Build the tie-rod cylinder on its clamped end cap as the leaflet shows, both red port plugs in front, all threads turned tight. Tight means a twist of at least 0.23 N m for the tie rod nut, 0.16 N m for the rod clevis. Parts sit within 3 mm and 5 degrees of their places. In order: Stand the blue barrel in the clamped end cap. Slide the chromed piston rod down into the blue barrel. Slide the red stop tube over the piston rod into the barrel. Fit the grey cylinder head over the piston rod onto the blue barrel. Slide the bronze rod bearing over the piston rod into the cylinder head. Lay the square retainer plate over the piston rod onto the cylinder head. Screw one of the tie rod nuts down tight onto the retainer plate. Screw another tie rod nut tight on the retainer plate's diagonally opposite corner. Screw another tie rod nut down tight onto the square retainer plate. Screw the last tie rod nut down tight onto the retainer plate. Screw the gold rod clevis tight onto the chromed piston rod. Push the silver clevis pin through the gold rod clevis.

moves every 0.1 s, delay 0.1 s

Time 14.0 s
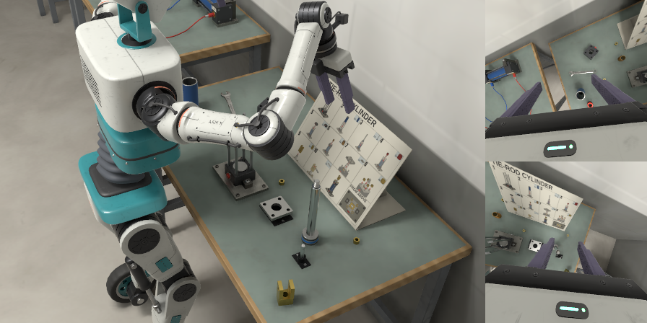C541 R559707543533594506560484421060e511681479 L475707707525594524529516406128e397684706

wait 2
L496509500502503501462
L492518498504506502500
L487529492504509503500
L483536486502511504500
L482537483500510504500
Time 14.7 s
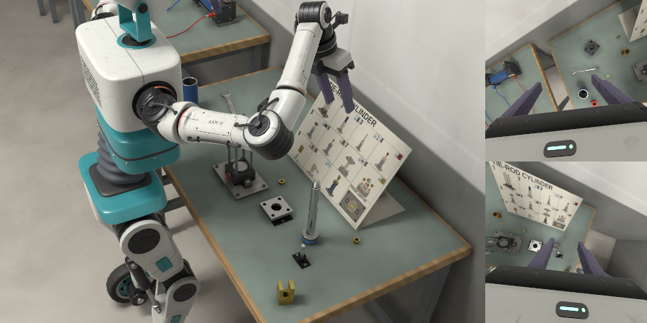C541 R559707543533594506560484421060e511681479 L472714706524593526521521405128e392688707

L484534483498508503500
L489531490497506503500
L493530501498506502500
L496534513500506502500
L495539520502506502500
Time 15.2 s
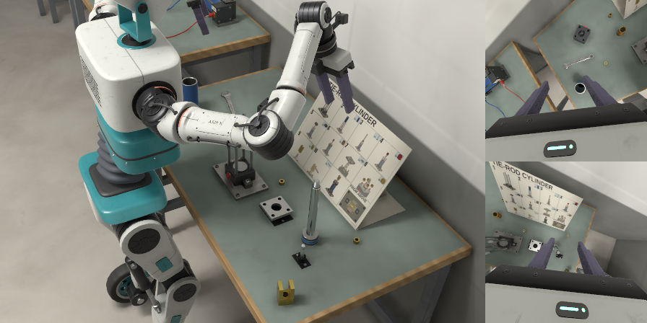C541 R559707543533594506560484421060e511681479 L465733700523595521505521402090e382695706

L491544516500505502500
L487547508497504503500
L484548499493503503500
L481548491489502503500
L479546486488501502500
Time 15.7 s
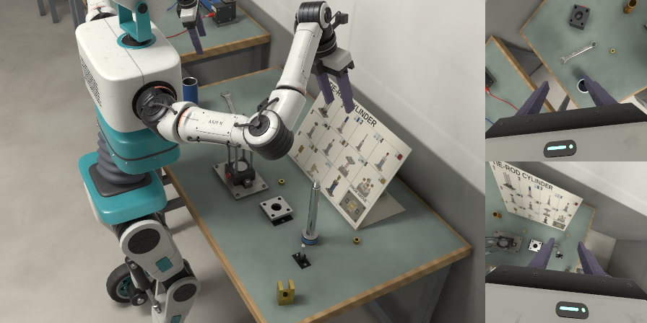C541 R559707543533594506560484421060e511681479 L459757706520597515495516401090e372701704

L479543483489500501500
L482537483492499501500
L485530485
L491522490499499500500
L496516495
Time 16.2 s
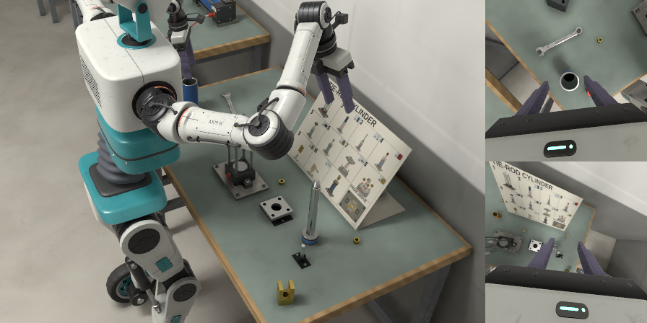C541 R559707543533594506560484421060e511681479 L449779697517599499495500400090e363703701

L499509499
hold
hold
hold
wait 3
L501507499
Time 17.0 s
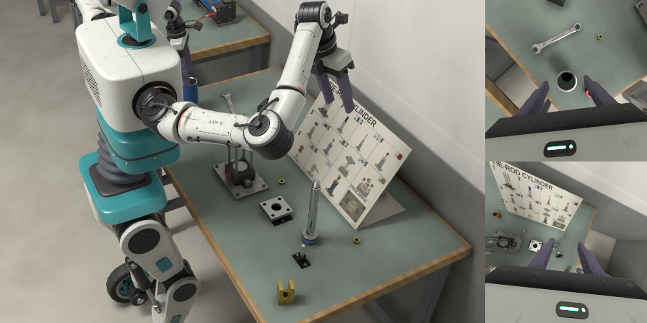C541 R559707543533594506560484421060e511681479 L448783696517599499495500400090e362703700

L502514499
L503517500500499499500
L503517500
L502514500
L502509500
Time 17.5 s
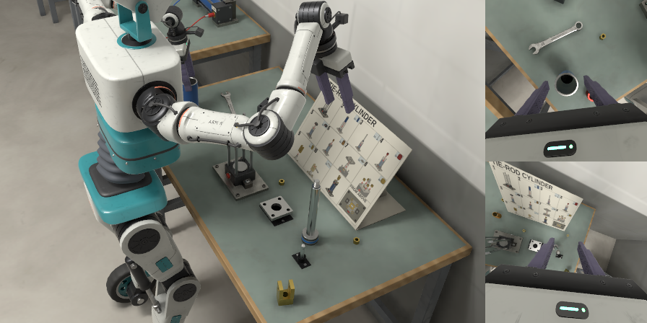C541 R559707543533594506560484421060e511681479 L449790696518598499496500400090e364704701

L501504500
hold
L500500500
hold
L500500500500500500460
L500500500500500500460
L500500500500500500460
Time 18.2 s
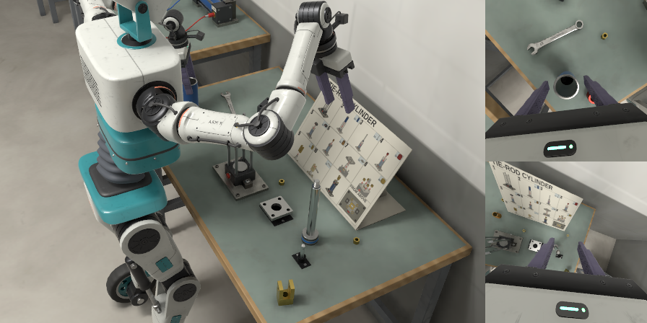C541 R559707543533594506560484421060e511681479 L449793696518598499496500400090e366704702

L500500500500500500460
L500500500500500500460
L500500500500500500490
L500500500500500500490
L500500500500500500490
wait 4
L500492500
L500482499
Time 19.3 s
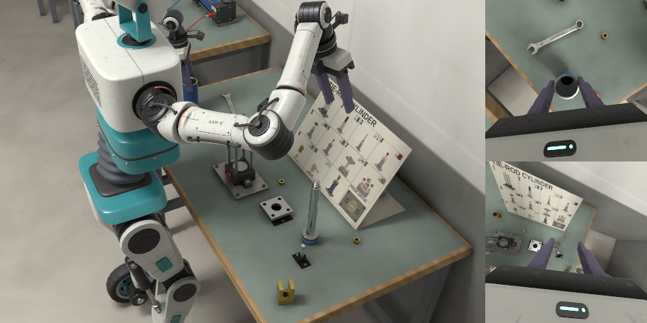C541 R559707543533594506560484421060e511681479 L449793696518598499496500400059e366704702

L503468498501502500500
L503458495501504500500
L507453488501507500500
L509452481500508500500
L513455473500510500500
